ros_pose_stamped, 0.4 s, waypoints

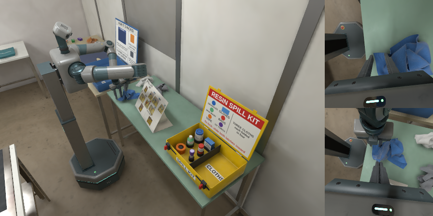R 438 -119 1027, -2 34 -94, 100 4 -1, 3. L 399 3 888, 0 0 -100, 99 11 0, 42. Base. Camera -176 -1662 2094, 43 65 -63, 82 -57 -4
right_pose: {position: {x: 0.4382, y: -0.1186, z: 1.0272}, orientation: {x: -0.684, y: -0.709, z: -0.118, w: 0.127}}
right_gripper: {position: 0.0027}
left_pose: {position: {x: 0.3994, y: 0.0030, z: 0.8875}, orientation: {x: -0.666, y: -0.746, z: -0.001, w: 0.000}}
left_gripper: {position: 0.0423}
base: {forward: 0.0000, left: 0.0000, turn_left: 0.000}

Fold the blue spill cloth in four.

right_pose: {position: {x: 0.4382, y: -0.1184, z: 1.0272}, orientation: {x: -0.684, y: -0.709, z: -0.119, w: 0.127}}
right_gripper: {position: 0.0047}
left_pose: {position: {x: 0.4073, y: 0.0009, z: 0.8732}, orientation: {x: -0.685, y: -0.728, z: -0.001, w: 0.002}}
base: {forward: 0.0001, left: -0.0002, turn_left: 0.000}
